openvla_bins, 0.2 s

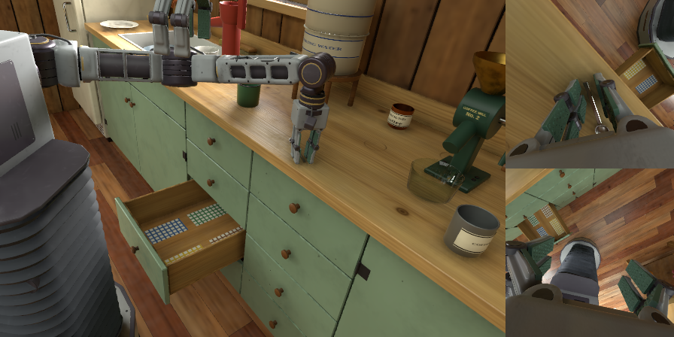R -108 -196 550, -8 84 54, -13 53 -84, 112. L 136 -40 943, -7 84 54, -98 3 -17, 26. Camera 1366, 8 -84 -54

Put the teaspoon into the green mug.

128 128 128 128 128 128 255 128 128 128 128 128 128 0
